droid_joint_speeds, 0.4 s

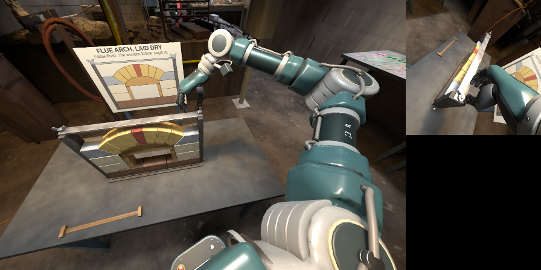R joints 105 64 -93 97 122 -71 -43, 514 -207 362, 0 0 -100, 28 96 0, 28, tips 16 29 123, 21 72 125, 4 73 125, -13 72 122, -27 74 109. Torso joints 683. Base. Camera 122 -41 682, 58 -32 -75, -48 -88 0

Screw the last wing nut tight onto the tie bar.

[-0.04, 0.10, 0.08, 0.15, 0.11, -0.16, -0.26, 0.60, -0.002, -0.014, 0.001, 0.000, 0.000, 0.000, 0.000, 0.000, 0.000, 0.000, 0.000, 0.000, 0.000, 0.000, 0.000, 0.000, 0.001, 0.000, -0.002]
